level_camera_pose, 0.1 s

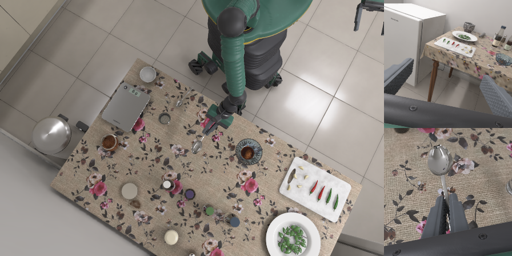R 67 1335 281, -43 82 -37, -84 -22 50, 8. L 795 1204 715, -17 26 -95, -98 1 18, 110. Base. Camera 2224, 0 98 22, 100 0 0
R517834320457582463416478550008 L699801429483526405402501518110 B500500500

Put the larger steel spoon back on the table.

R506836320461579453417492556000
